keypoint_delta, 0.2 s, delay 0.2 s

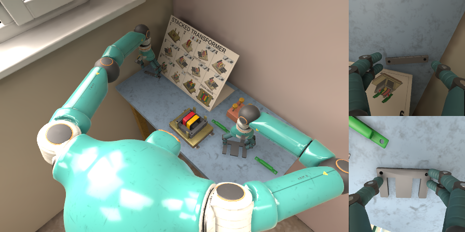R 225 893 418, 0 100 0, 99 0 -14, 81, tips 0 -53 145, 12 46 146, -12 45 146. L -182 864 858, 1 100 -1, -81 1 59, 90, tips 0 54 146, 12 -53 147, -12 -53 147. Base. Camera 916, -5 84 54, 100 6 0

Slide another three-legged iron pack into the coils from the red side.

R500496500516500498484501502t500541493i500472496m500471496 L500500501497500502504500496t500500500i500500500m500500500
